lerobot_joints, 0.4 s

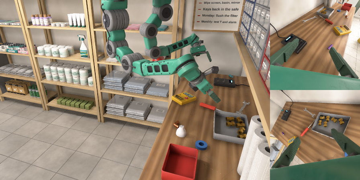R joints 14 -1 60 49 90 -123 167, 565 -201 1109, 24 68 -69, 83 -51 -22, 104. L joints 64 -43 44 103 117 -141 138, 290 372 1056, 65 -56 -51, -72 -68 -17, 104. Torso joints 503. Base. Camera 846 -1067 1545, -59 68 -44, 76 64 -2
{"right_j1.pos": 14.4, "right_j2.pos": -1.1, "right_j3.pos": 60.1, "right_j4.pos": 49.4, "right_j5.pos": 89.6, "right_j6.pos": -123.0, "right_j7.pos": 167.4, "right_grip.pos": 100, "left_j1.pos": 64.0, "left_j2.pos": -43.3, "left_j3.pos": 43.8, "left_j4.pos": 103.3, "left_j5.pos": 117.0, "left_j6.pos": -141.5, "left_j7.pos": 138.5, "left_grip.pos": 100, "t1.pos": 503.0, "forward.pos": 0.0, "left.pos": 0.0, "turn_left.pos": 0.0}

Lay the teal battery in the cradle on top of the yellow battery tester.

{"right_j1.pos": 14.3, "right_j2.pos": -1.1, "right_j3.pos": 60.0, "right_j4.pos": 49.4, "right_j5.pos": 89.6, "right_j6.pos": -122.9, "right_j7.pos": 167.3, "right_grip.pos": 100, "left_j1.pos": 62.7, "left_j2.pos": -39.8, "left_j3.pos": 43.7, "left_j4.pos": 100.7, "left_j5.pos": 114.2, "left_j6.pos": -139.8, "left_j7.pos": 138.7, "left_grip.pos": 62, "t1.pos": 503.0, "forward.pos": -0.3, "left.pos": -0.1, "turn_left.pos": 0.0}
